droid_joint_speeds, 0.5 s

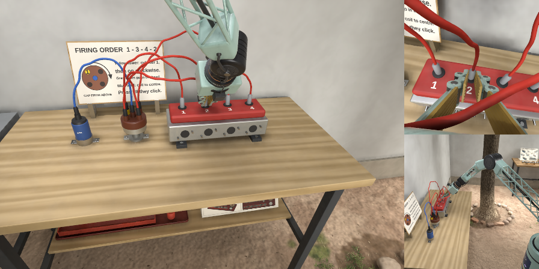R joints 45 58 75 70 31 -104, 935 -680 156, 70 -2 -72, 0 -100 3, 16. Torso joints 157. Base. Camera 149 -496 569, 80 -17 -58, -19 -98 3

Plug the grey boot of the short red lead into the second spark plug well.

[0.01, -0.02, 0.02, 0.01, 0.00, -0.01, 0.85, 0.000, 0.000, 0.000, 0.000]
